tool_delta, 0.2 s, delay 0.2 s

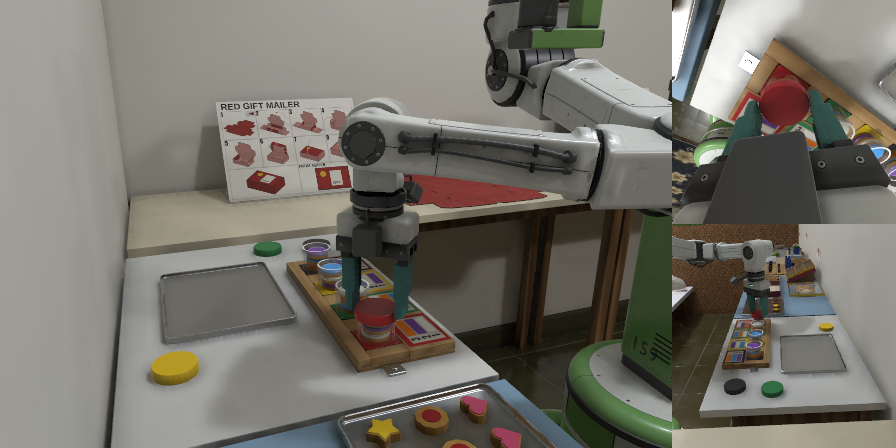R 51 302 627, 0 100 0, -91 0 42, 57. Base. Camera 372, 0 30 96, 100 1 0

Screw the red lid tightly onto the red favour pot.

R500500499500500579497 B500500500
